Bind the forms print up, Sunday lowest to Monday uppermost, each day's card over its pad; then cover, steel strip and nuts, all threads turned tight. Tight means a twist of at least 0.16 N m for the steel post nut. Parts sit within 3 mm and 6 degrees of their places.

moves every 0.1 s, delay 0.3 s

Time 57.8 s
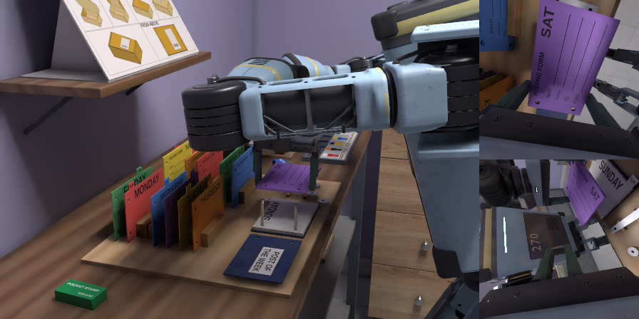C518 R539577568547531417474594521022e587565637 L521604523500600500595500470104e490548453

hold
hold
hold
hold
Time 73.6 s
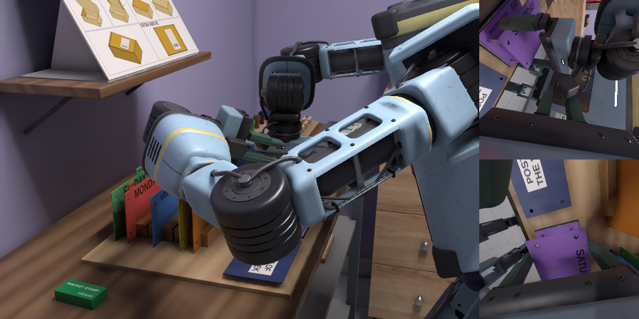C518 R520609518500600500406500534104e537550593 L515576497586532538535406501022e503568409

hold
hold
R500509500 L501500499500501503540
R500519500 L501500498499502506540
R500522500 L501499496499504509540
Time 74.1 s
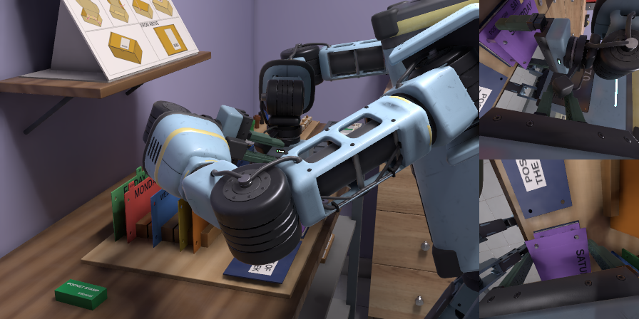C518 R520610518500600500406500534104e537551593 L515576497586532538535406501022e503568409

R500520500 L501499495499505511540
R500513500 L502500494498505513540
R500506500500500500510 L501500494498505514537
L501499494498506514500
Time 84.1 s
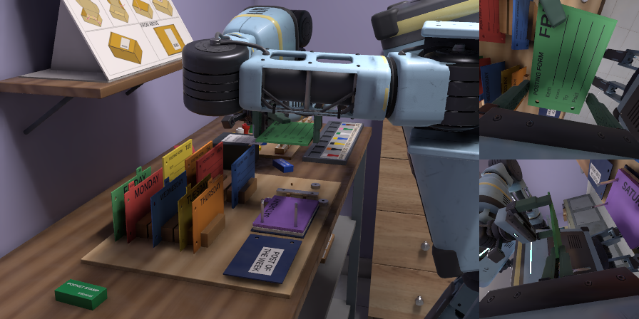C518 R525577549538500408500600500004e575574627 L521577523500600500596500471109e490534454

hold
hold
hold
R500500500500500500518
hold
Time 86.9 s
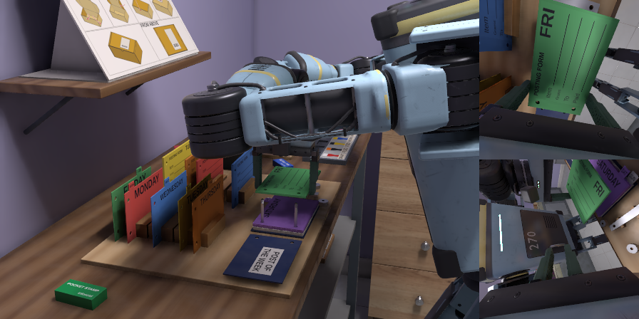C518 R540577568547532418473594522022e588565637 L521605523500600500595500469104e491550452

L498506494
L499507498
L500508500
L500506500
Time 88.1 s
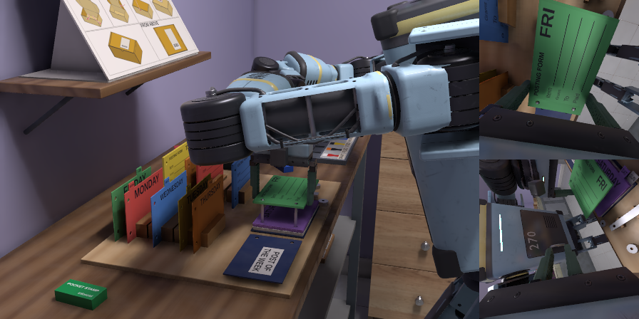C518 R540577568547533418473593523026e587565637 L519610519500600500595500469104e491552448

R502499498507495508540 L500513500
R502499498507495508540 L500505500500501500510
R502499498508496508500
R502499498508496508500e496490502 L501500500
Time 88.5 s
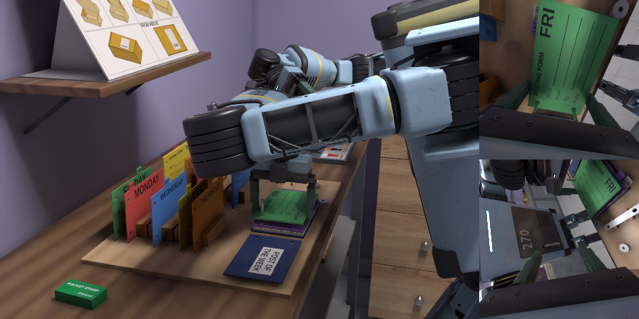C518 R541577567548545425462588529084e585563637 L519619519500600500595500469104e492557448

R502499498507496508500
R502499498507496508500 L500498500
R502499498507495508500 L499490500
R501499499507495509500 L499480500
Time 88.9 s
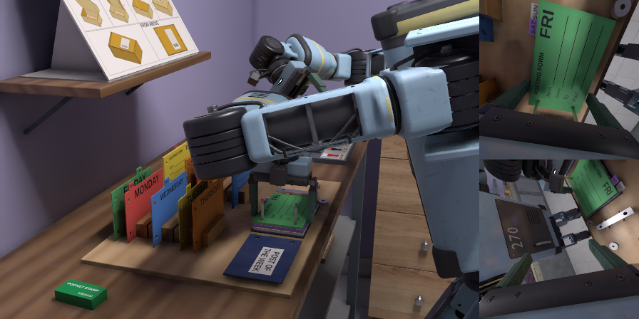C518 R542576566545561435448577536110e583560637 L519619519500600500595500469110e492557448

R501499499508496508500 L498469498501499500500
R501499498508496508500 L495463494504499499460e496478486
R501499496507495508500 L487471487509500497460
R499498493507495508500 L479483479513501496460
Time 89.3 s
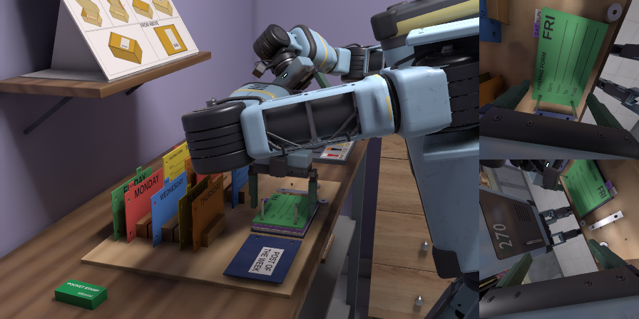C518 R542576566542572445438567541110e581557637 L519610519500600501595500469110e491553447

R495498487508496508500 L475490474516500495460
R491497481508496508500 L474492474517500494460
R489497477507495508500 L473493474517500494460
R489497476507495508500 L473493473518500494465
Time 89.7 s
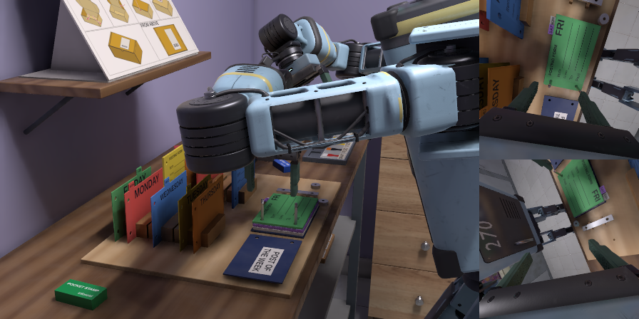C518 R541575561535584458426552543110e576554635 L509600509507597522595500469057e492550425

R489497476507496508500 L473493473518500494500
R488496475507496508500e473480482 L473492473518500494500
R488496475508495508500e474473481 L473492473518500495500
R488496476508495509500e475478478 L472492473517500495500
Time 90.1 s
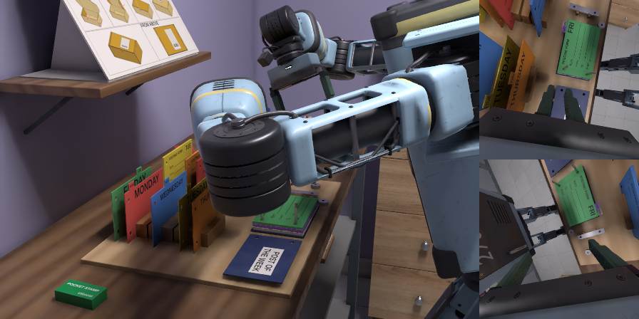C518 R536574552528591469419539543110e563552627 L499597499515588544595500469015e503551399

R488496476507496509500e476485476 L471492475516500495500
R488496476507496508500e477485475 L469493479515501495500
R488496476507496508500e479475474 L463495490511501497500
R488496476507496508500e482472474 L456499501506500498500
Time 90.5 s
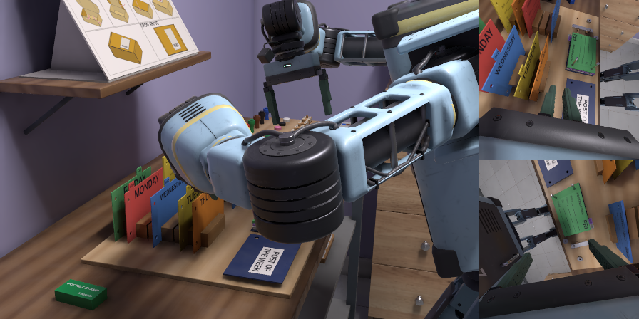C518 R531572541517597482412523540110e551542618 L486594487521572565595500469015e514551386

R488496476507495508500e482478470 L452502509
R488496478507495508500 L450502513
R492497483505497506500 L450502514
R495497489503498504500 L450502513e473500544
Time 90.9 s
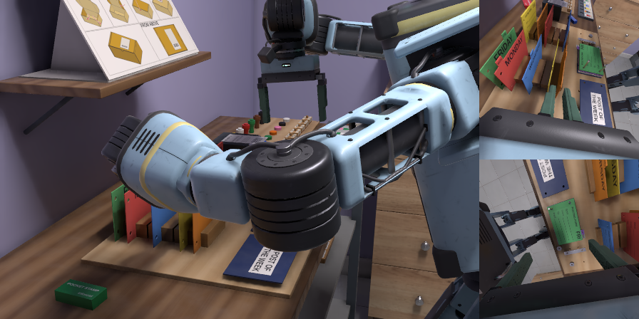C518 R525570530506600494407508536110e542532606 L467593486524564573595500469015e509555392

R497499495 L453502513499500501500
L456502512
L465504512
L475505513
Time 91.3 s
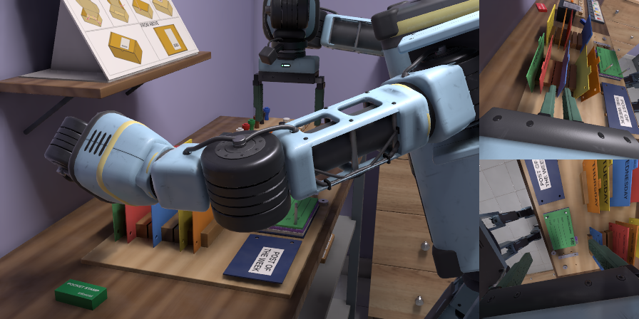C518 R522569525500600500405500532110e539528598 L446593491525564573595500468015e498556411

L487505510
L496504506
hold
hold
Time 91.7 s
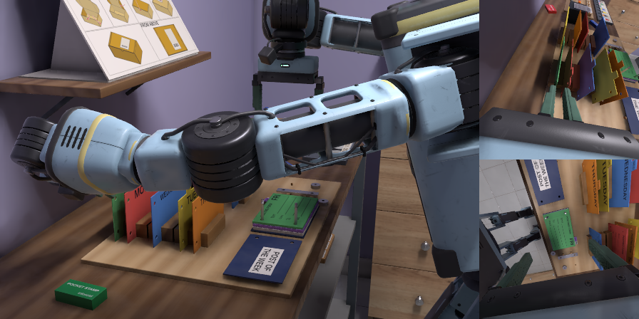C518 R522569525500600500405500533110e539528599 L434595496525564573595500468015e493555428

L500501500
hold
hold
L501501501
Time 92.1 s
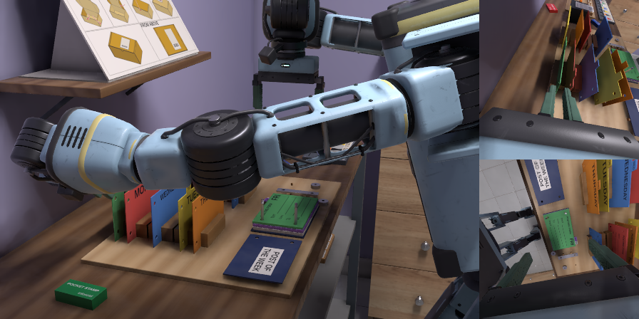C518 R522569525500600500405500533110e539528599 L434596497524564573595500468015e493555429

L503505506
L504511512
L505516518500499500500
L506518520
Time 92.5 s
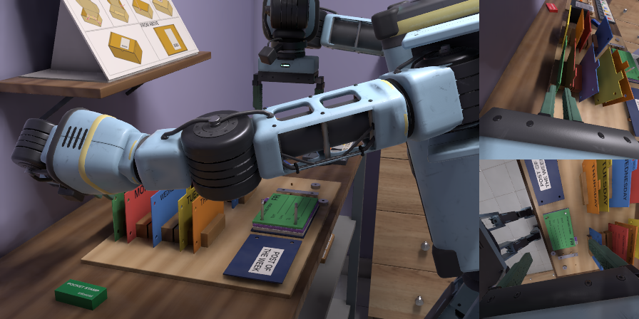C518 R522569525500600500405500533110e539528599 L435597498524564573595500468015e493556429

L505514515
L503508508
L501503504
hold
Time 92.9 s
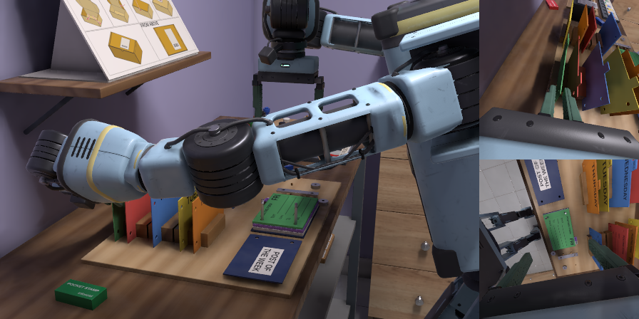C518 R522569525500600500405500533110e539528599 L437604505524564573595500469015e493560432

hold
L500500499500499500485
hold
hold
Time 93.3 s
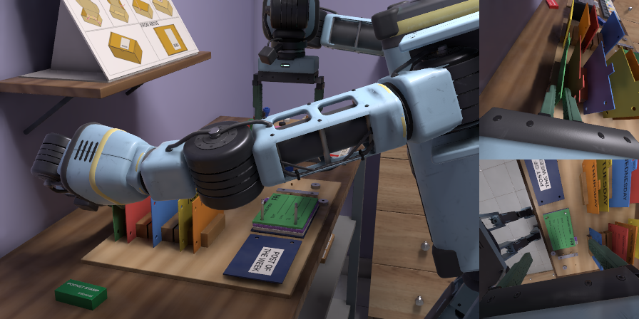C518 R522569525500600500405500533110e539528599 L437604506524564573595500469015e493560433

hold
hold
hold
L500498501
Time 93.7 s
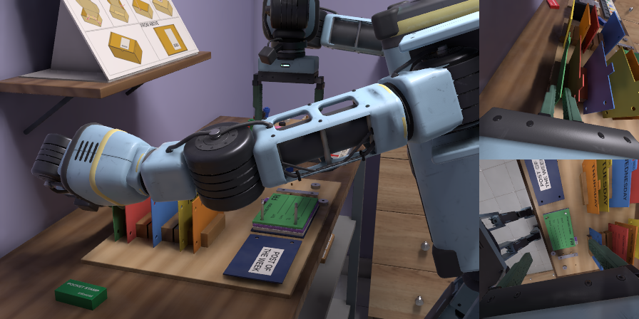C518 R522569525500600500405500533110e539528599 L437605506523564573595500470005e493560432

L500486501e498490495
L500472500
L500468499
L501473499499501500500
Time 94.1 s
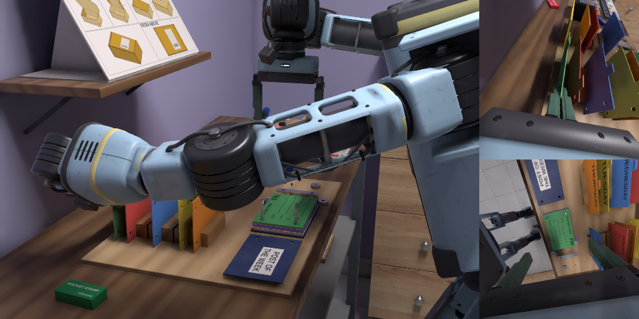C518 R522569525501600500405500533110e539528599 L437602506523564573595500470001e493559431

L500484500
L500495500500500500500
R500500500
hold
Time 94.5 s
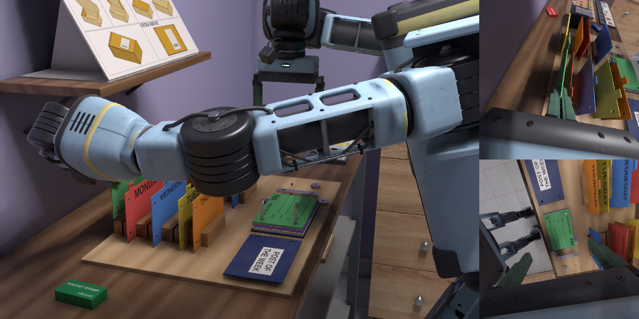C518 R522569525500600500405500533110e539528599 L438591506523565572595500469001e492554429

hold
hold
L498492494
L495482487
L493471478
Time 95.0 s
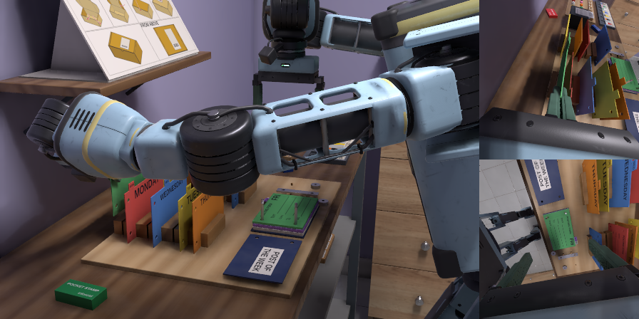C518 R522569525500600500405500533110e539528599 L438591506523565573595500470001e492554429

L492465472
L494463471500500499500
L499468475499500496500e500481492
L512482482497500491500e502488490
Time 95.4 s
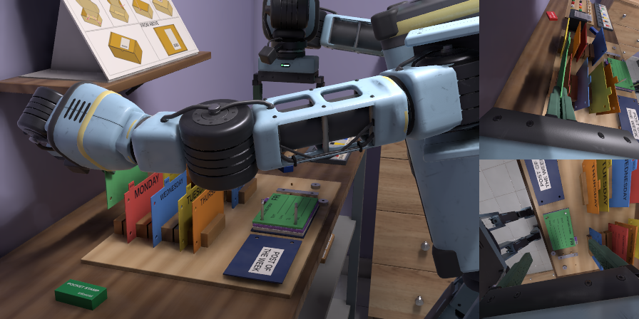C518 R522569525500600500405500533110e539528599 L435581499523565573595500470001e492548425

L524494490495500487500e504497487
L532502495495501484500e505503486
L535504496495501482500
L536503497494500482500
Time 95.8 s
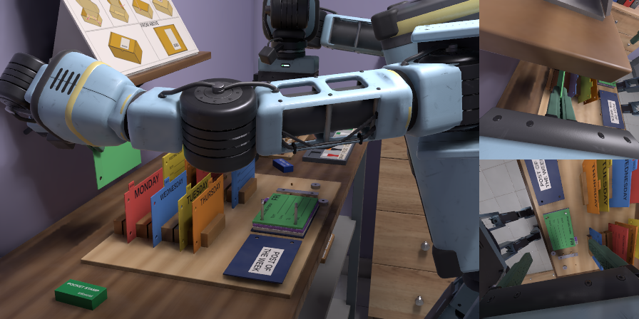C518 R522569525500600500405500533110e539528599 L438570489529564571595490470001e493543420

L536504497494500482500
L536504497495501482500
L535503497495501482500
L535503497495500483500e506504487
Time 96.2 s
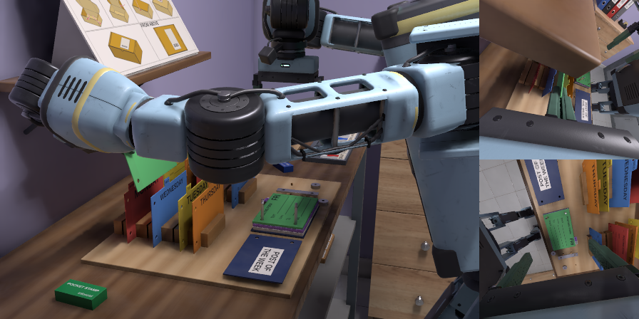C518 R522569525500600500405500533110e539528599 L453572488546561565589463472001e495546414

L535503497494500482500e507504486
L535502497494501482500e506506489
L534503500495501482500e506507490
L533502509495500483500
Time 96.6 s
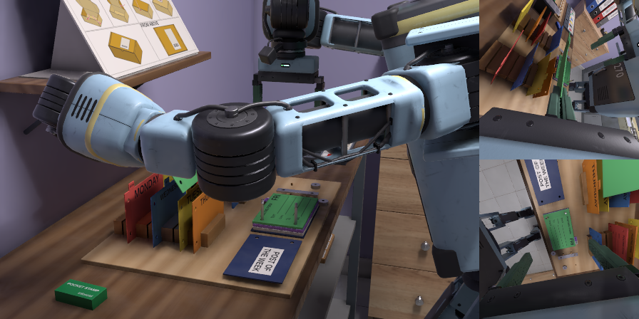C518 R522569525500600500405500533110e539528599 L469573486561552560575439476001e498549408

L533503519494500483500
L533501529495501482500
L532502535495500482500
L531502537495500483500e497521519
